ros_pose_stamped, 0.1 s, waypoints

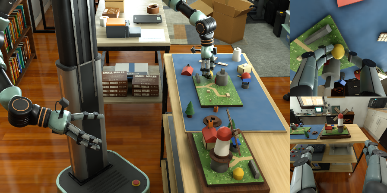R 461 -327 190, 65 70 -29, 74 -67 3, 126, tips 0 -75 146, 12 74 147, -12 74 147. L 333 433 49, 17 4 -98, -26 96 0, 24, tips 0 21 145, 12 -20 146, -12 -20 147. Base. Camera 1186 -832 862, -60 59 -53, 70 72 0
right_pose: {position: {x: 0.4611, y: -0.3275, z: 0.1898}, orientation: {x: -0.731, y: -0.334, z: -0.549, w: 0.229}}
right_gripper: {position: 0.1261}
right_thumb: {thumb_x: 0.0000, thumb_y: -0.0749, thumb_z: 0.1456}
right_index: {index_x: 0.0115, index_y: 0.0736, index_z: 0.1467}
right_middle: {middle_x: -0.0115, middle_y: 0.0736, middle_z: 0.1467}
left_pose: {position: {x: 0.3333, y: 0.4328, z: 0.0486}, orientation: {x: -0.133, y: 0.987, z: 0.010, w: 0.089}}
left_gripper: {position: 0.0244}
left_thumb: {thumb_x: 0.0000, thumb_y: 0.0213, thumb_z: 0.1452}
left_index: {index_x: 0.0115, index_y: -0.0201, index_z: 0.1463}
left_middle: {middle_x: -0.0115, middle_y: -0.0202, middle_z: 0.1468}
base: {forward: 0.0000, left: 0.0000, turn_left: 0.000}

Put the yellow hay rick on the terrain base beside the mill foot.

right_pose: {position: {x: 0.4606, y: -0.3278, z: 0.1899}, orientation: {x: -0.731, y: -0.334, z: -0.549, w: 0.229}}
left_pose: {position: {x: 0.3332, y: 0.4330, z: 0.0470}, orientation: {x: -0.133, y: 0.987, z: 0.010, w: 0.093}}
left_gripper: {position: 0.0098}
left_thumb: {thumb_x: 0.0000, thumb_y: 0.0119, thumb_z: 0.1421}
left_index: {index_x: 0.0115, index_y: -0.0128, index_z: 0.1439}
left_middle: {middle_x: -0.0115, middle_y: -0.0117, middle_z: 0.1442}
base: {forward: -0.0001, left: 0.0009, turn_left: -0.001}
